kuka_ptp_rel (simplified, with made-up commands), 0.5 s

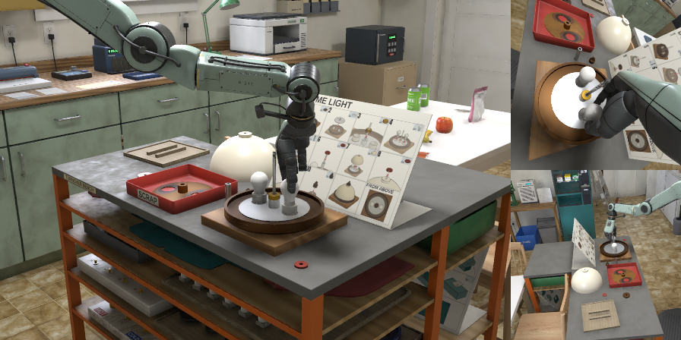R joints 24 46 37 22 -88 -102, 675 -201 119, -6 -25 -97, 22 94 -26, 24, tips 20 26 149, 20 86 150, 7 52 89, -13 49 79. Torso joints 836. Base. Camera 148 -1456 606, 32 90 -31, 94 -33 -1

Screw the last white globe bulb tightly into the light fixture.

PTP_REL {A1 0.54, A2 -5.32, A3 10.18, A4 0.13, A5 2.83, A6 20.10}
GRIP(7.2)
SET_thumb({thumb_x 1.2, thumb_y 10.2, thumb_z -2.6})
SET_index({index_x 2.1, index_y -9.9, index_z -2.9})
SET_middle({middle_x 0.9, middle_y 0.0, middle_z -6.8})
SET_ring({ring_x 0.0, ring_y -0.5, ring_z -3.8})
